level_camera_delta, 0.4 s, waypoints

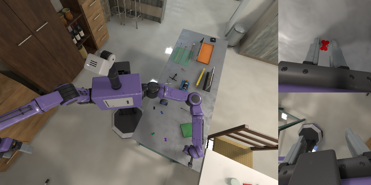R -577 661 18, 10 98 -19, -98 7 -19, 94. L 364 1106 30, 0 100 0, -85 0 52, 26. Base. Camera 1119, -1 89 45, 100 1 0

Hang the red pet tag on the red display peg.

R500500500 L500502500499500499497 B500500500
